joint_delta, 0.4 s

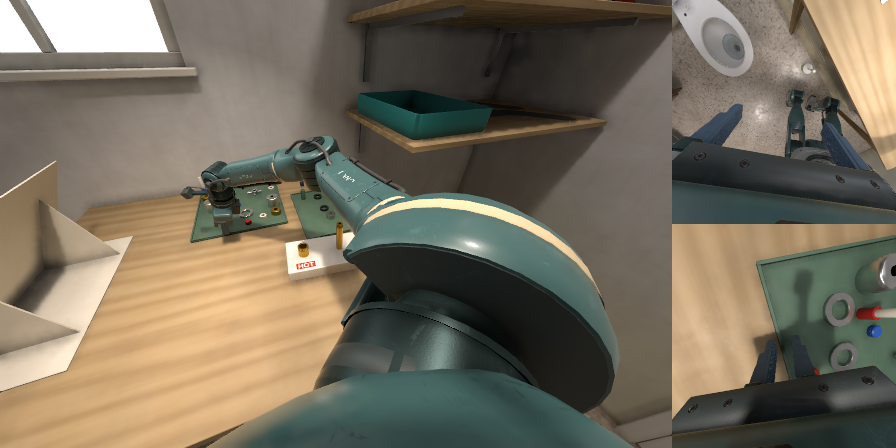R joints 90 40 -111 53 -84 54 -35, 657 -390 856, 34 -3 -94, 70 -66 28, 22. L joints -6 125 38 118 -45 96 -136, 307 281 1163, 0 0 -100, 0 -100 0, 110. Torso joints 364. Base. Head -61 38. Camera 72 -75 1305, 39 -69 -61, -87 -49 0

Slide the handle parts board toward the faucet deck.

R481496501490499484497500 B500500500
